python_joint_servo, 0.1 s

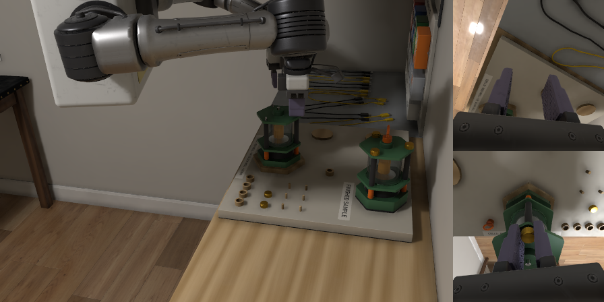R joints 95 3 -112 95 93 -68 94, 443 75 186, 0 0 -100, -6 -100 0, 17. L joints 65 68 -84 116 74 -79 -34, 424 352 153, 0 0 -100, 99 12 0, 42. Torso joints 535. Base. Camera 339 -1117 728, -6 87 -48, 100 4 -6
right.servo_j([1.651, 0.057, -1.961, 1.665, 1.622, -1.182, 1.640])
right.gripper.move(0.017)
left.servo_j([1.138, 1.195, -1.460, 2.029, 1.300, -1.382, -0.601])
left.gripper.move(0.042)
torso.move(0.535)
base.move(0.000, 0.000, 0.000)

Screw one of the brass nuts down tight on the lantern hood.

right.servo_j([1.658, 0.055, -1.967, 1.665, 1.629, -1.175, 2.153])
right.gripper.move(0.012)
left.servo_j([1.140, 1.195, -1.460, 2.030, 1.301, -1.383, -0.601])
torso.move(0.534)
